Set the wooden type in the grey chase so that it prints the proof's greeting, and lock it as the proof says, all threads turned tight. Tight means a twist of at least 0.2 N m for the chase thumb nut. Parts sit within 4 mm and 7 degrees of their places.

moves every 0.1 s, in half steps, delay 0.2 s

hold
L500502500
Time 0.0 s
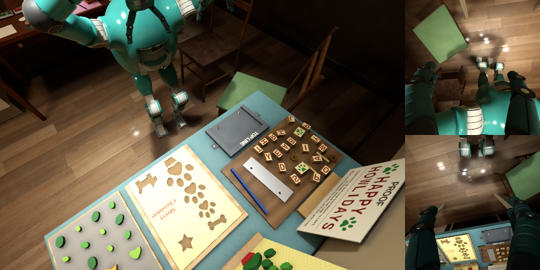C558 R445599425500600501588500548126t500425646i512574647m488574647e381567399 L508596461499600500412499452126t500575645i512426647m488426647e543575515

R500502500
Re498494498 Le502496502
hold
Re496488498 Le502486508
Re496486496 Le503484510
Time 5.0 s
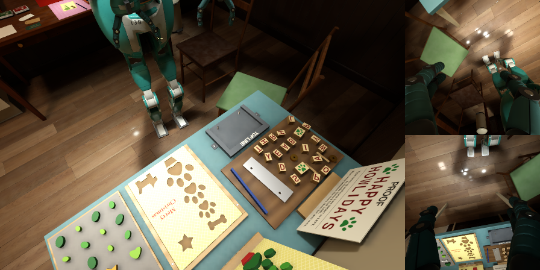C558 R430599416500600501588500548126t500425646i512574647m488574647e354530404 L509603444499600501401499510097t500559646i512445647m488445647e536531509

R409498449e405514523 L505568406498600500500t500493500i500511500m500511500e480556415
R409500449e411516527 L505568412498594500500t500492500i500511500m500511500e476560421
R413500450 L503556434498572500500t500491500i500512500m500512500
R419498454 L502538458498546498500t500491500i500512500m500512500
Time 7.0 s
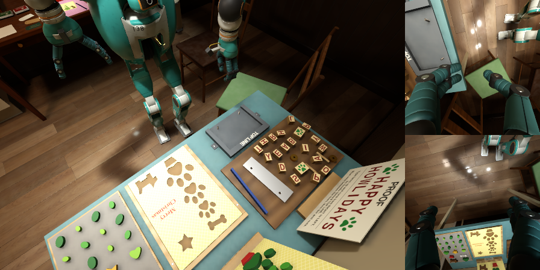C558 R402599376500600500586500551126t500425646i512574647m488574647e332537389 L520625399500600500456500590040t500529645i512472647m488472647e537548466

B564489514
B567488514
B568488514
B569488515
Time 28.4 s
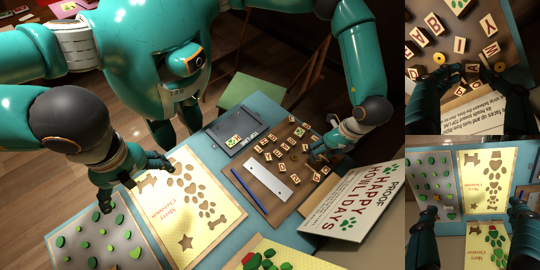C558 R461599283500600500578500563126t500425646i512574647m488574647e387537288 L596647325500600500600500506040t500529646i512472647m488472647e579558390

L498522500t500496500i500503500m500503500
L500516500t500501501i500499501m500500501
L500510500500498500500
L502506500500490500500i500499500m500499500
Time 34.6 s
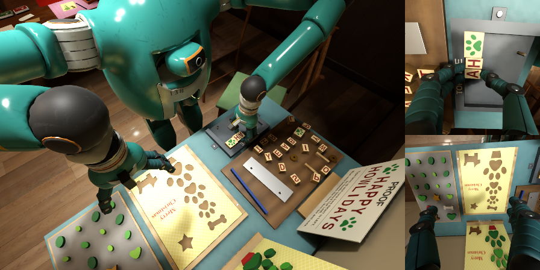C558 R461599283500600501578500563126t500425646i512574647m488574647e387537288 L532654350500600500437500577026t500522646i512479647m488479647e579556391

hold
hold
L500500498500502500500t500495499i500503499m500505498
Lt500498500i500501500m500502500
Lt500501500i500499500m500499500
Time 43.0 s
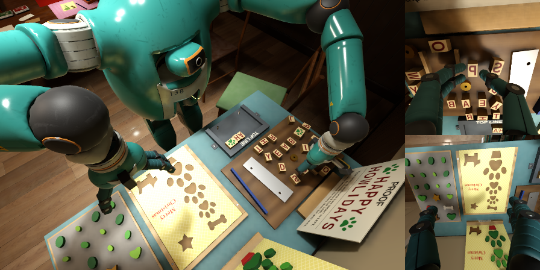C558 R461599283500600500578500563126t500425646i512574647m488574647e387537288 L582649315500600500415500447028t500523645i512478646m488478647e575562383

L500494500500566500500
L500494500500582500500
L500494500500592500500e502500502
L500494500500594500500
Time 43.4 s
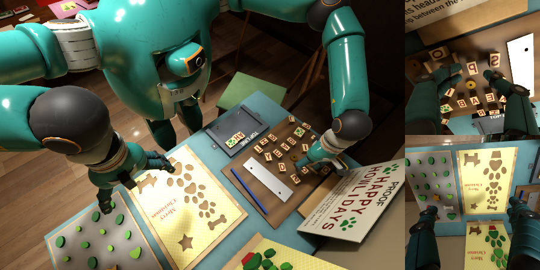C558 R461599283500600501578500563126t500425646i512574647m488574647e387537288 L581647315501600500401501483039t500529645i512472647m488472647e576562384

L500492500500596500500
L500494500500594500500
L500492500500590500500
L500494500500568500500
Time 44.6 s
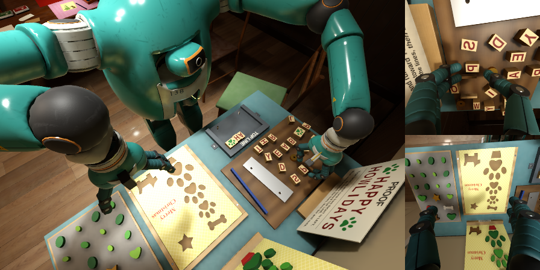C558 R461599283500600501578500563126t500425646i512574647m488574647e387537288 L581647315500600500445500584040t500529645i512472647m488472647e577565385

L502510500500494500500
L502520500500488500500
L500526500
L498524500
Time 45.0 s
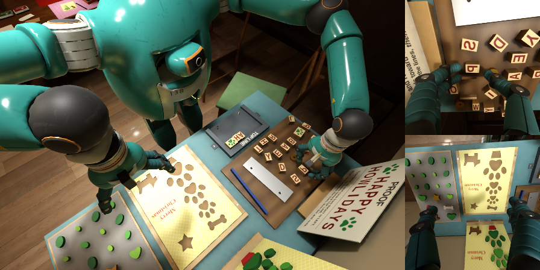C558 R461599283500600501578500563126t500425646i512574647m488574647e387537288 L581649315500600500442500581040t500529645i512472647m488472647e576566385

L498520500500498500500
L500510500t500496500i500504500m500504500
L502504500t500495500i500505500m500505500
L500502500500502498500i500505500m500505500
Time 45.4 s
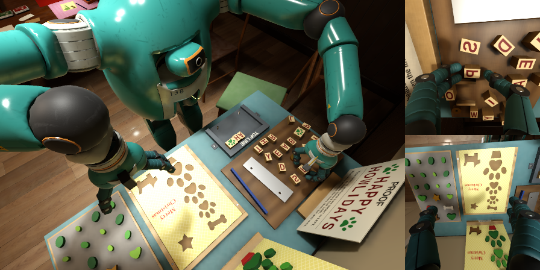C558 R461599283500600501578500563126t500425646i512574647m488574647e387537288 L581653315500600500440500580038t500528645i512473647m488473647e576568384

L500502500t500495500i500505500m500505500
L500500500500500500500t500495500i500505500m500505500
Lt500495500i500505500m500505500
Lt500499500i500501500m500501500
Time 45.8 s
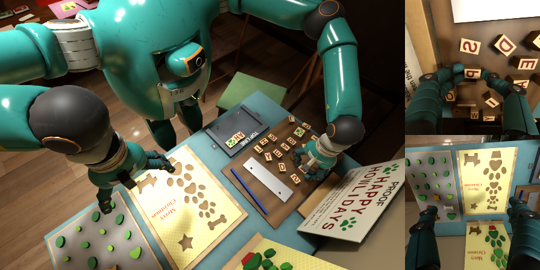C558 R461599283500600500578500563126t500425646i512574647m488574647e387537288 L581653315500600500441501581027t500523646i512478647m488478647e576568384

Lt500495498i500503498m500504498
Li500504498
L500498500t500493498i500505499m500505499
L500488500m500505499
L500476500
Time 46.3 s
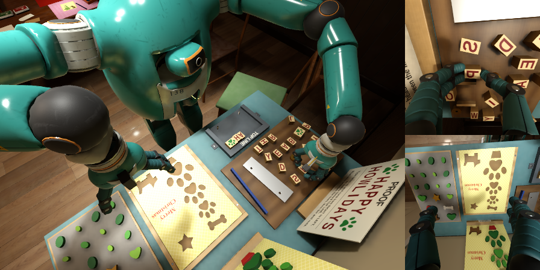C558 R461599283500600501578500563126t500425646i512574647m488574647e387537288 L581653315500600500441500581026t500522645i512479646m488479646e576568384

L500466498e500474502
L498460500
L490464509
L479474519
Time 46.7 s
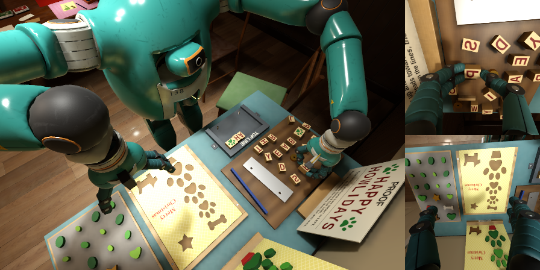C558 R461599283500600500578500563126t500425646i512574647m488574647e387537288 L581647315500600499441501581026t500522645i512479647m488479647e576565385

L456480538
L435484557500498500500
L418492572500496500500
L406496579e514464537
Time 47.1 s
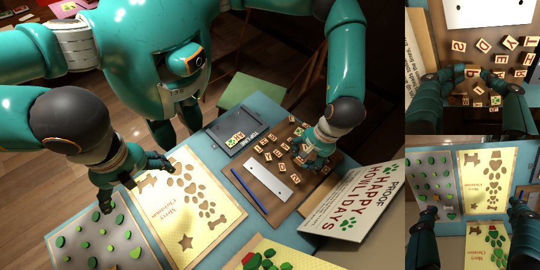C558 R461599283500600501578500563126t500425646i512574647m488574647e387537288 L572642323501600499440501580026t500522646i512479647m488479647e580557392

L400500583502498502500e510468530
L402504583502496502500e505478522
L404508583e503486514
L410510577500498502500e500492504
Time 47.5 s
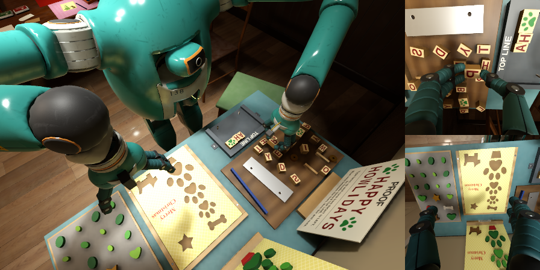C558 R461599283500600501578500563126t500425646i512574647m488574647e387537288 L551642341501600500438501579026t500522646i512479647m488479647e583550399

L431514560502498502500e498500496
L456512536502498502500e498504492
L479514517
L492516506
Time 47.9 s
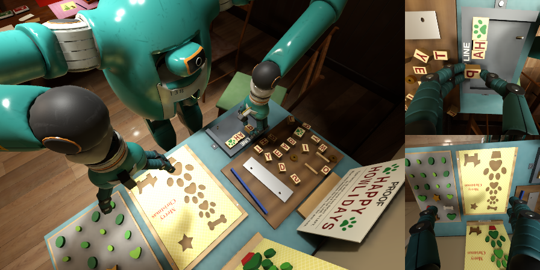C558 R461599283500600500578500563126t500425646i512574647m488574647e387537288 L537644353501600500437501578026t500522646i512479647m488479647e582549399

L500508498
hold
L500502500
hold
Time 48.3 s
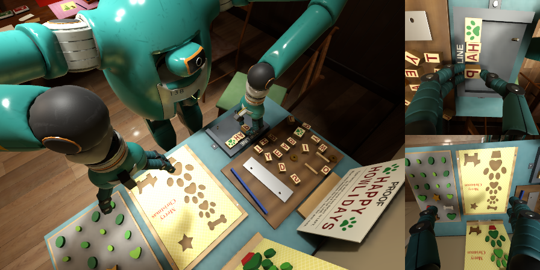C558 R461599283500600500578500563126t500425646i512574647m488574647e387537288 L536646354500600500437500578026t500522646i512479647m488479647e582551398

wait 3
L500508500
L500514500
L500520500500502500500
L500522500
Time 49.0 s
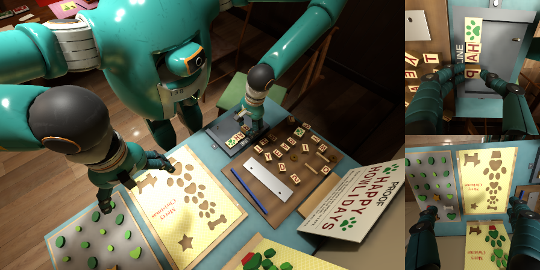C558 R461599283500600501578500563126t500425646i512574647m488574647e387537288 L536648354500600500437500578026t500522646i512479647m488479647e582552397

L500522500
L500518500
L500512496
L498508492
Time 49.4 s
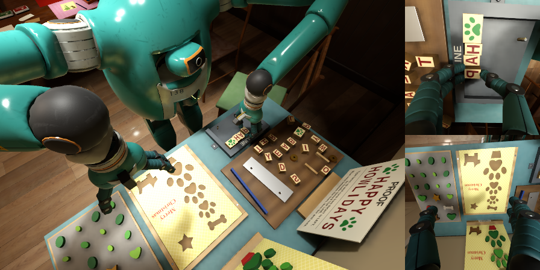C558 R461599283500600501578500563126t500425646i512574647m488574647e387537288 L536653354500600500438500578026t500522645i512479647m488479647e582555396

L498504494
L498502498
hold
hold
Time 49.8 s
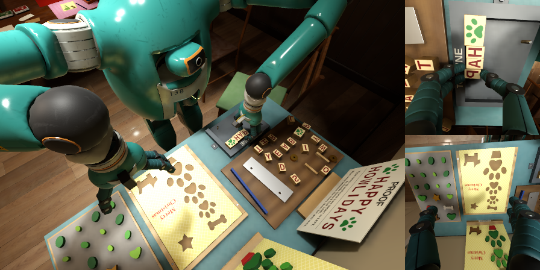C558 R461599283500600500578500563126t500425646i512574647m488574647e387537288 L535654353500600500438500578026t500522645i512479647m488479647e582556395

hold
Lt500497499i500503499m500503499
Lt500501500i500501500m500501500
Lt500502500i500498500m500498500
Lt500503500i500497500m500497500
Lt500503500i500496500m500496500
L500496500t500505500i500494500m500494500
L500482500m500496500
L504468500
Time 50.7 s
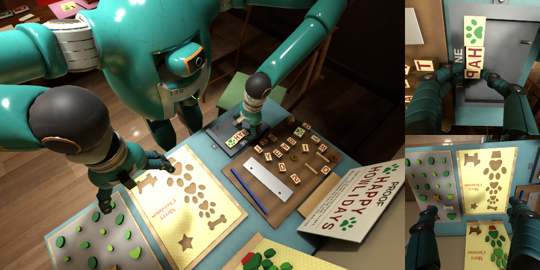C558 R461599283500600501578500563126t500425646i512574647m488574647e387537288 L535654353500600500438500578035t500527646i512475647m488474647e582556395

L514466501
L530470504500498500500
L560478507500496500500
L591482509500494500500e519480563
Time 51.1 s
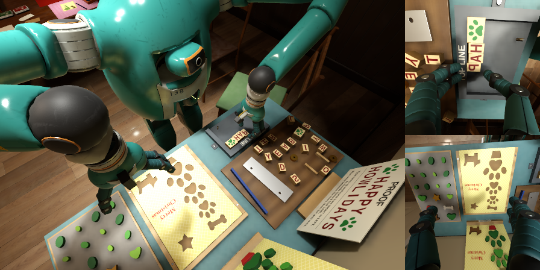C558 R461599283500600501578500563126t500425646i512574647m488574647e387537288 L538647353500600500437500578040t500529646i512472647m488472647e583552400

L615488512500490500500e520484573
L625492513500490498500e518494573
L631496515500490498500e513502565
L631500515500490500500e509506554
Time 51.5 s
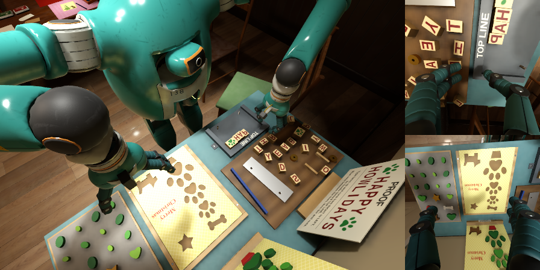C558 R461599283500600501578500563126t500425646i512574647m488574647e387537288 L558644355500600500433500574040t500529646i512471647m488472647e587549411

L629504515502490500500e506510540
L619506514502490498500e505512524
L591512509500492498500e505514512
L556512505
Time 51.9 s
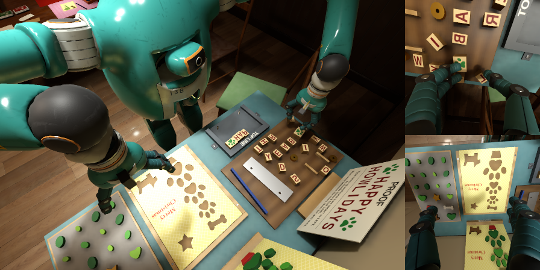C558 R461599283500600500578500563126t500425646i512574647m488574647e387537288 L589644359500600500427500568040t500529646i512471647m488472647e589551424

L528510501
L508514502
L500510500
L498504500500498500500
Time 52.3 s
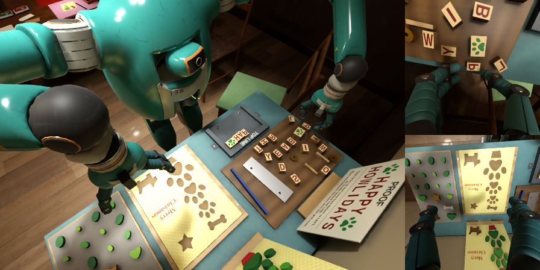C558 R461599283500600500578500563126t500425646i512574647m488574647e387537288 L597647360500600500426500567040t500529646i512471647m488472647e590553425

hold
hold
L500500500
hold
hold
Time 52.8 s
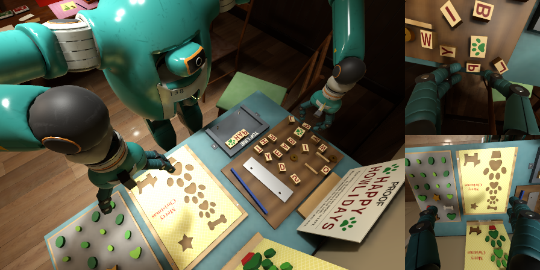C558 R461599283500600501578500563126t500425646i512574647m488574647e387537288 L597647360500600500425500566040t500529646i512471647m488472647e590553424

L498508500500502500500
L494518502
L496524502500502500500
L498522500
L500516500
L500512500500498500500t500495500i500505500m500505500
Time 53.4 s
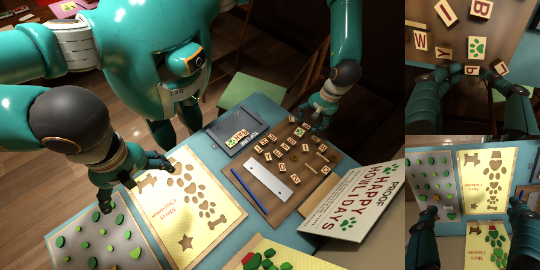C558 R461599283500600501578500563126t500425646i512574647m488574647e387537288 L596651360500600500426500567040t500529646i512471647m488472647e590555424

Li500506500m500506500
L500502498500500500500t500495500i500506500m500506500
Lt500495500i500506500m500506500
Lt500495500i500506500m500506500
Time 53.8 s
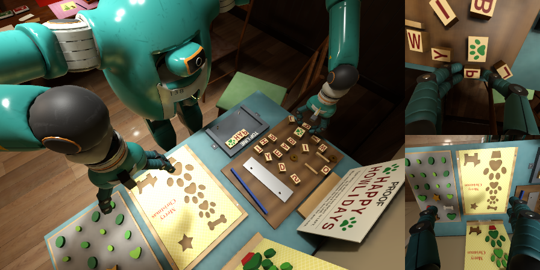C558 R461599283500600501578500563126t500425646i512574647m488574647e387537288 L596653360500600500426500567032t500525646i512476647m488476647e590556423

Lt500499500i500506500m500501500
Lt500497499i500503499m500503499
Lt500493498i500504498m500505498
hold
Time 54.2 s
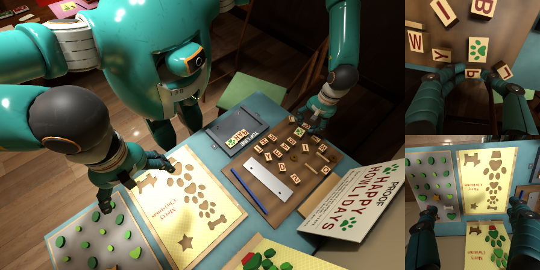C558 R461599283500600500578500563126t500425646i512574647m488574647e387537288 L596653360500600500426500567027t500524646i512480648m488479647e590556423

Lt500492497i500505498m500505498
L500488500t500493498
L500476500
L500464500
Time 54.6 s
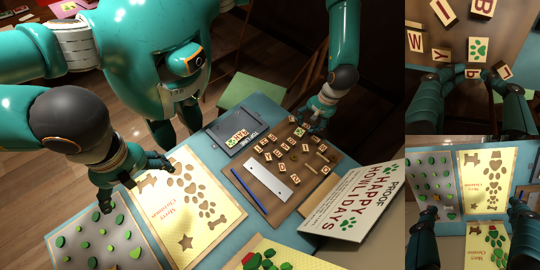C558 R461599283500600501578500563126t500425646i512574647m488574647e387537288 L596653360500600500426500567026t500522646i512480647m488480647e590556423

L498462500
L490464499500502500500
L474472497
L446480497500504500500e496478496
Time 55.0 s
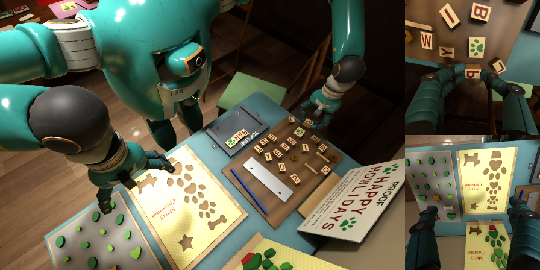C558 R461599283500600500578500563126t500425646i512574647m488574647e387537288 L595645360500600500426500568026t500522646i512480647m488480647e590552426

L418486496500506500500
L396492495502508500500
L384496496500510500500
L378502496500510502500
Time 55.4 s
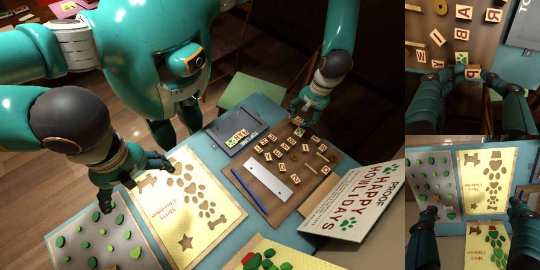C558 R461599283500600501578500563126t500425646i512574647m488574647e387537288 L582642359501600500428501570026t500522646i512480647m488480647e589549425

L380504494500508502500e489496446
L382508494500508500500e487498435
L390510496500508500500e484504431
L414514499500506502500e487510443
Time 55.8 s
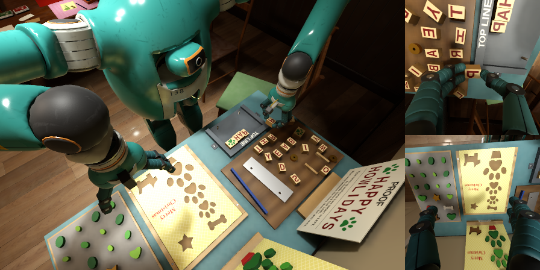C558 R461599283500600500578500563126t500425646i512574647m488574647e387536288 L553642358501600500434501575026t500522646i512480647m488480647e586547413

L448512497500504502500
L474514497
L492514500
L500510500
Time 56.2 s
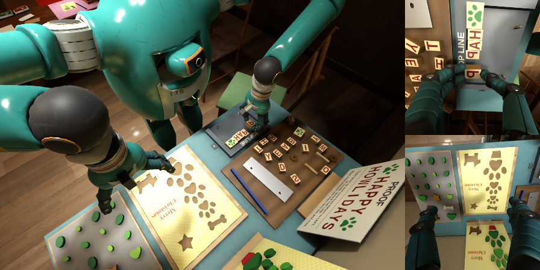C558 R461599283500600500578500563126t500425646i512574647m488574647e387537288 L540645358501600500437500577026t500522646i512480647m488480647e584549404

hold
hold
hold
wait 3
L502500498500504500500
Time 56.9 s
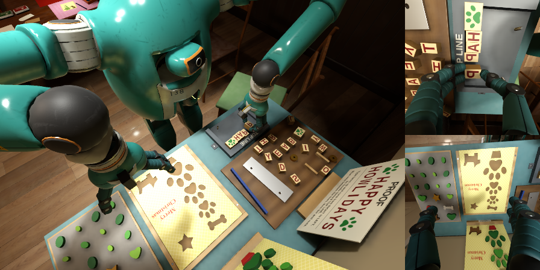C558 R461599283500600501578500563126t500425646i512574647m488574647e387537288 L539647357500600500437500577026t500522646i512480647m488480647e584550402

L502502496500508500500
L502508498
L500514500500502500500
L500518500
